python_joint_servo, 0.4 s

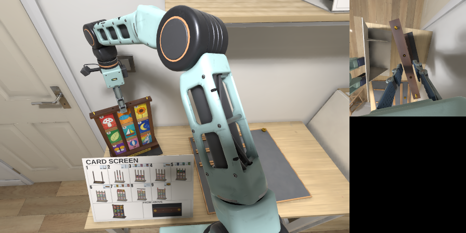R joints -15 42 30 70 -21 73 113, 531 321 359, 0 0 -100, 93 38 0, 36. Torso joints 442. Base. Camera 1 131 830, 69 -4 -72, -5 -100 0
arm.servo_j([-0.268, 0.741, 0.532, 1.225, -0.370, 1.272, 1.977])
arm.gripper.move(0.036)
torso.move(0.442)
base.move(0.000, 0.000, 0.000)

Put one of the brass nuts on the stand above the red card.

arm.servo_j([-0.148, 0.579, 0.579, 1.429, -0.328, 1.230, 1.804])
